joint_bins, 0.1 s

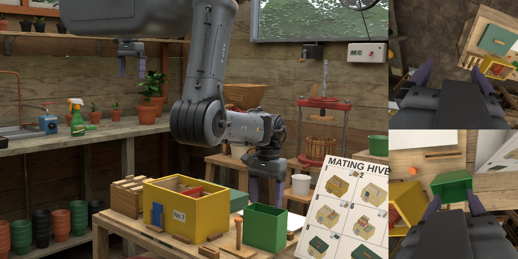R joints -21 2 -6 107 2 -86 3, 304 -220 945, 0 0 -100, 2 -100 0, 64. L joints -38 122 19 107 -61 17 127, 432 456 1264, 0 0 -100, 0 -100 0, 94. Torso joints 777. Base. Camera -721 -776 1338, 77 61 -17, 62 -78 1

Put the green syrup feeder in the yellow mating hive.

129 128 128 122 128 133 128 174 128 128 128 128 128 128 128 255 128 128 128 128
